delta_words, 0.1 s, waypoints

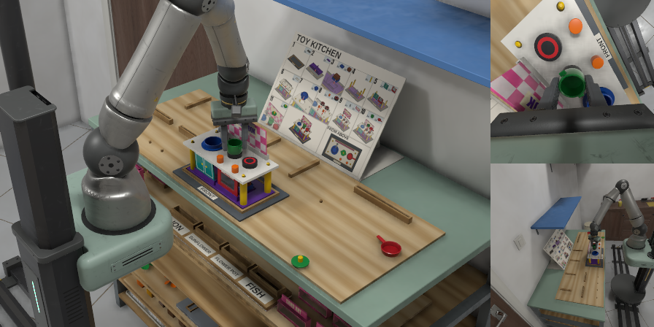R -30 954 1545, 0 100 0, -98 0 -17, 39. Base. Camera 1094, 0 55 84, 100 0 0

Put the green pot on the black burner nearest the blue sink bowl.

R right 0 tipaway 0 open 10 B500500500
